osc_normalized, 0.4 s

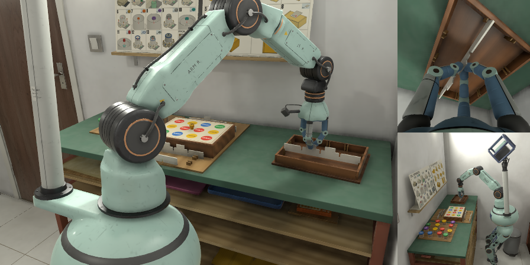R 497 -305 66, -1 -2 -100, 100 -8 0, 0, tips 0 -10 147, 6 4 146, -5 4 146. Base. Camera -569 -458 535, 82 44 -37, 45 -89 -5

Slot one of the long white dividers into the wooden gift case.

[-0.001, 0.002, -0.057, 0.000, 0.000, 0.000, 1.00, 0.000, 0.000, 0.000, 0.000, 0.000, 0.000, 0.000, 0.000, 0.000, 0.000, 0.000, 0.000]
